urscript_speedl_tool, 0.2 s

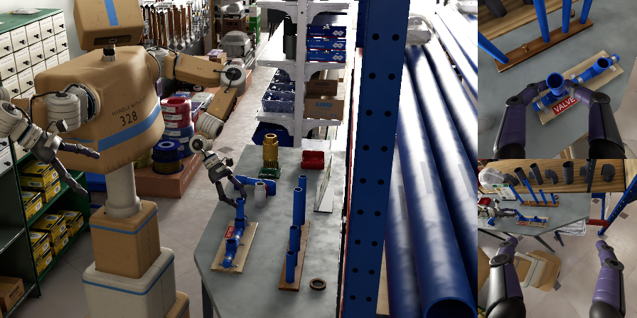R -381 601 1265, 73 67 15, 0 23 -97, 126, tips 0 -74 146, 0 74 147. L -12 909 1666, 53 72 -45, -65 1 -76, 19, tips 0 16 145, 0 -20 146. Base. Camera 1899, 0 41 91, 100 1 0

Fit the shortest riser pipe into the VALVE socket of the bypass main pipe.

speedl(in_tool([0.000, 0.000, 0.000, 0.00, 0.00, 0.00]), a=5) # right
rq_move(0) # right
set_thumb([0.000, 0.000, 0.000]) # right
set_index([0.000, 0.000, 0.000]) # right
speedl(in_tool([-0.016, -0.001, 0.015, 0.00, 0.00, 0.00]), a=5) # left
rq_move(246) # left
set_thumb([0.000, 0.000, 0.000]) # left
set_index([0.000, 0.000, 0.000]) # left
set_base([0.000, 0.000, 0.00])
